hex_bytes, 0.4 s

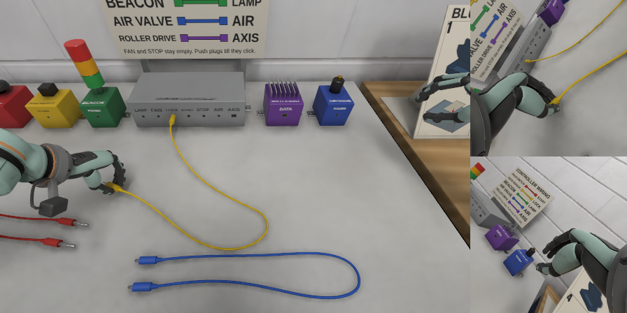R 349 240 329, -28 77 58, -33 -64 69, 21, tips 13 23 105, 18 56 105, 3 56 105. L -245 375 248, 0 100 0, -43 0 -90, 8, tips 12 -28 105, 17 -49 105, 3 -49 105. Base. Head 0 34. Camera 409, 0 75 66, 100 0 0

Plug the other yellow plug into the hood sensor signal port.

7FE800801800800800BE180080080080080080080080080093E55A6CA7FA7F7CB0FFF800800800800800800800800800800800800800800
